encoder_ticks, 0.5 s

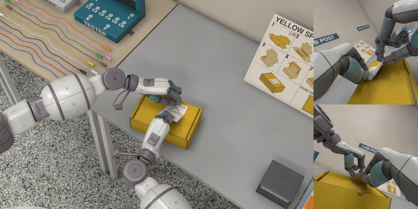R joints 67 30 -67 107 -45 -71 95, 811 -22 114, 85 2 -53, 52 -18 83, 0, tips 22 52 152, 25 67 154, 9 56 78. L joints 86 31 -66 73 119 -32 -59, 897 -12 94, 25 -51 -82, -37 73 -57, 0, tips 23 -53 150, 24 -75 155, 9 -55 93. Torso joints 450. Base. Camera 59 -357 1483, 48 24 -84, 45 -90 0
2806,2387,1281,3263,1541,1239,3130,0,22,52,152,25,67,154,9,56,78,3026,2403,1302,2878,3399,1685,1373,0,23,-53,150,24,-75,155,9,-55,93,450,0,0,2048

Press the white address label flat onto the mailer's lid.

2808,2387,1282,3264,1543,1239,3128,1,22,50,152,25,68,154,9,56,78,3022,2396,1302,2868,3399,1684,1365,16,19,-28,156,24,-75,155,8,-54,93,449,0,0,2048
